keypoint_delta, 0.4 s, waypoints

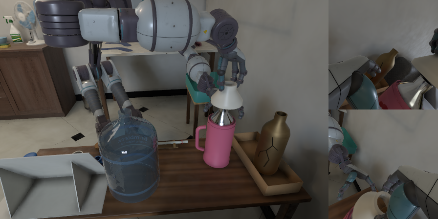R 249 297 712, 0 100 0, 81 1 59, 55, tips 21 19 153, 30 95 155, 6 94 154. L 274 483 804, -28 33 -90, -95 0 30, 119, tips 22 25 145, 30 -141 147, 6 -140 149. Camera 696, -1 50 87, 100 2 0

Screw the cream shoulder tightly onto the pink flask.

R494515498512501512489500494t502537491i499476494m501488496 L479521438500501501500501501t500498502i500505503m500503502
